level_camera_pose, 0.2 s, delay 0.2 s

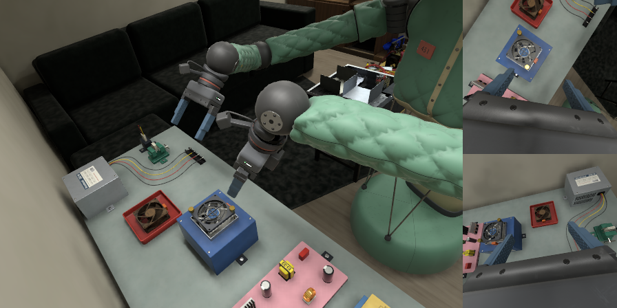R -189 443 646, -57 64 -51, -66 0 75, 108. L -37 450 448, -39 90 21, 49 1 87, 99. Camera 670, -10 65 75, 99 15 0
R453611411443564449434500575108 L491612362461590521549501587099

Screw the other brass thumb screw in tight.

L503609362432573503505500600109
